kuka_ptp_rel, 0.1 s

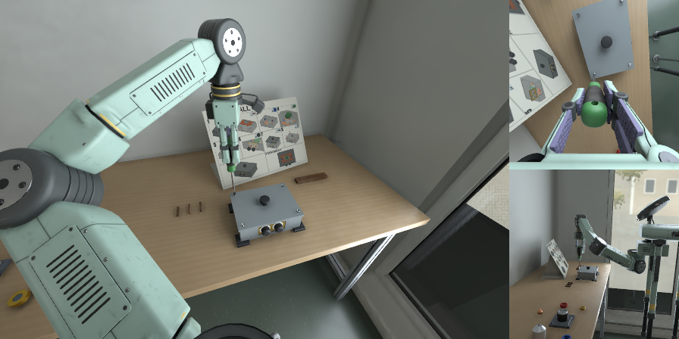R joints -44 113 62 96 63 113 42, 656 -75 232, 0 0 -100, -97 26 0, 30. Torso joints 598. Base. Head -16 37. Camera 239 -23 491, 77 -21 -61, -27 -96 0

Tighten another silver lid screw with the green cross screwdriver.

PTP_REL {A1 -0.25, A2 0.09, A3 0.13, A4 0.28, A5 -0.06, A6 -0.21, A7 12.86}
GRIP(0.0)
SET_torso({t1 0.9})
